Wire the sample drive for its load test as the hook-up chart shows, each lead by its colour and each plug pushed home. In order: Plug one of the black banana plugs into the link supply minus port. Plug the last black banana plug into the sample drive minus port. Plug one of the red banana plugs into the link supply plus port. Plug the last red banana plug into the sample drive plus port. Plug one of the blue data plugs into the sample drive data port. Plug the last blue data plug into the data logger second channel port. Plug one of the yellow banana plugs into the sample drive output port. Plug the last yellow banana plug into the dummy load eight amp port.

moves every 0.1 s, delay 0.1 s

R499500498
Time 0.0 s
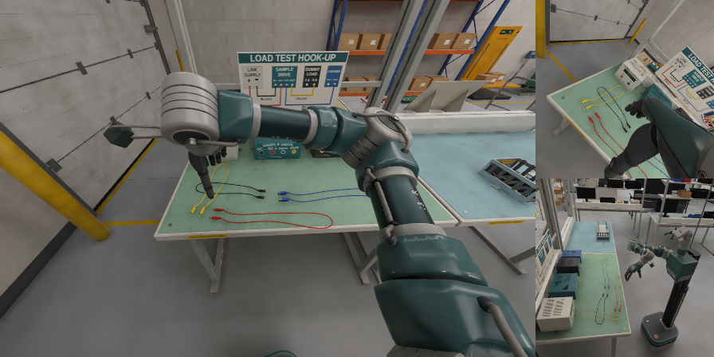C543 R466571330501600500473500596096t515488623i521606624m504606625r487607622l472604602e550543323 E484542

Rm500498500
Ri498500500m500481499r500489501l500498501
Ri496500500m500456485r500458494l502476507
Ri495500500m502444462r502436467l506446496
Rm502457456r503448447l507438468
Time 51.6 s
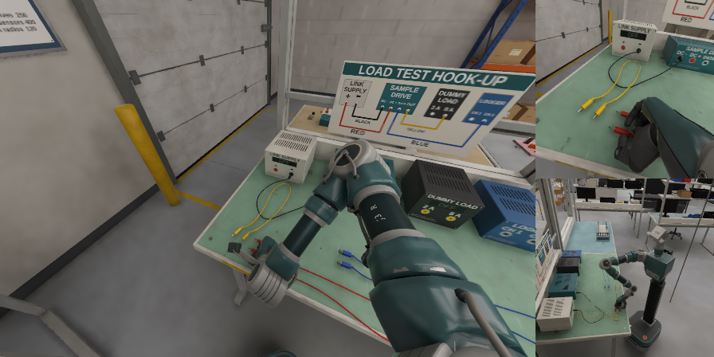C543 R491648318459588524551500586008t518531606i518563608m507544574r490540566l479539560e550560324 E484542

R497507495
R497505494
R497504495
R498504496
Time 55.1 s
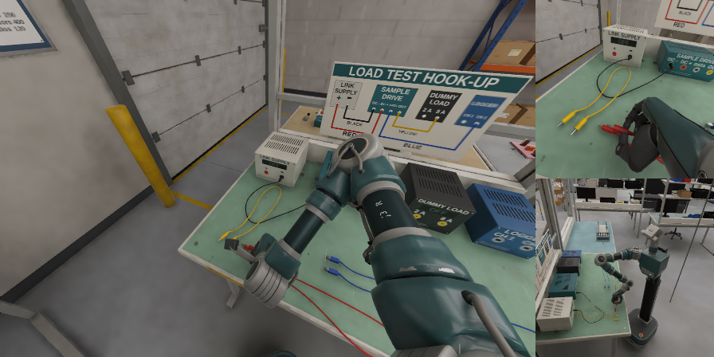C543 R490641316459588524551500586001t518535606i519557607m507545563r490542556l478541551e551557324 E484542

B501490500
hold
hold
hold
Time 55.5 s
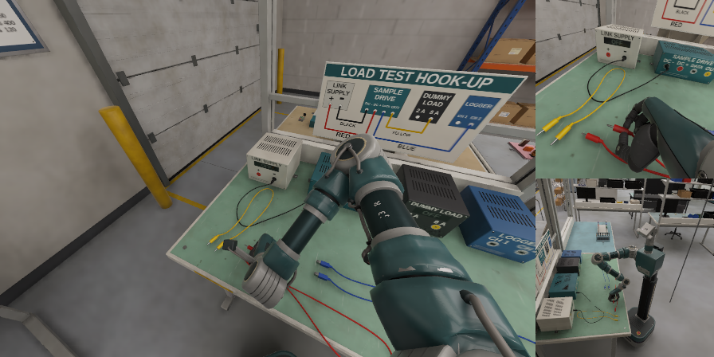C543 R489641316459588524550500586001t518535606i519557607m507545563r490542556l478541551e549557324 E484542

R502500500
hold
hold
hold
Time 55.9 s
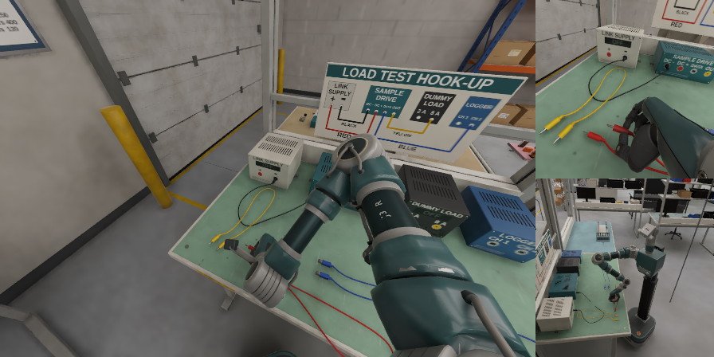C543 R490641316459588524551500586001t518535606i519557607m507545563r490542556l478541551e551557324 E484542

R499499500500501500500
R499496505498505501500
R500492513496511502500
R500490529494518504500
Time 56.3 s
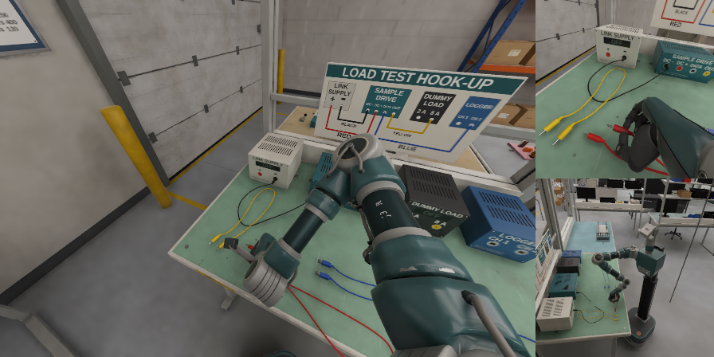C543 R490640317459588524553501585001t518535606i519557607m507545563r490542556l478541551e551556324 E484542

R499490544492522505500
R499491555492522505500t501507496r500501500
R499492557493519505500t501509495i501493496
R499493558495518505500t502510494i502492495e508495498
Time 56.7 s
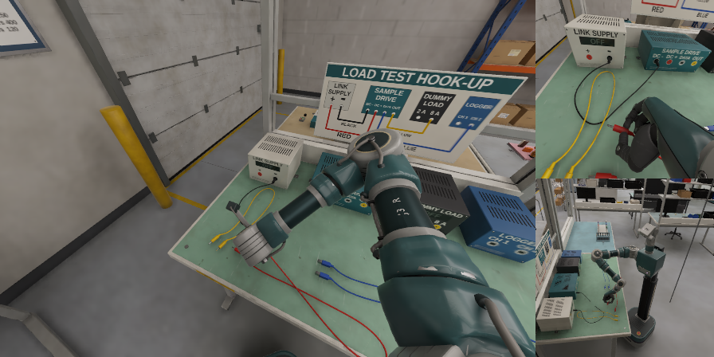C543 R490637334461588526574513567000t518535606i519557607m507545563r490542556l478541551e558553323 E484542

R498494558495518506500t502512494i502490494e499495500
R496495557495519507500t502513493i502489493e495500501
R495495556495521508500t502515492i502487492e488505503
R493498551495524509500i502487492
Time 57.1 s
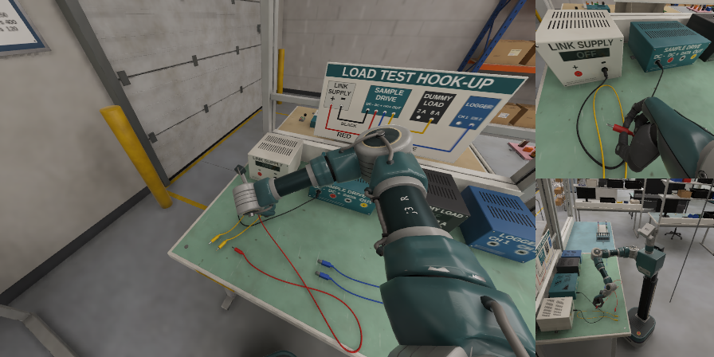C543 R490633361461587530588526541000t519536606i519557607m507545563r490543556l478541551e557551323 E484542

R490499545496526510500t502516492i503486492
R486504532497527510500
R484504521498527511500
R484506512499527511500
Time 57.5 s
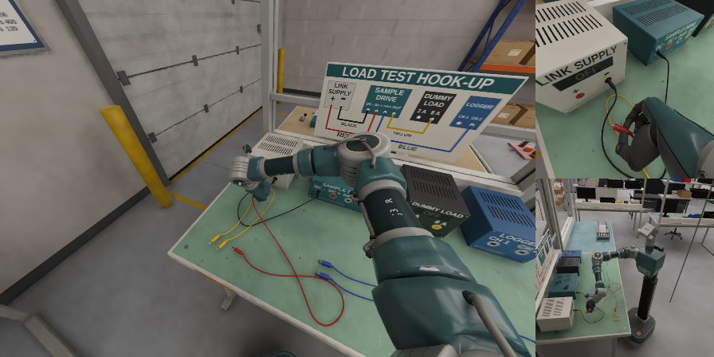C543 R486635378462584539592539505000t519537606i518557608m507545563r490543556l478541551e547557324 E484542

R486509509499527511500
R491510514500527511500
R498511522501526511500t502513492i503487492l500501500
R506509528502517507500t501512493i502488493m500500499
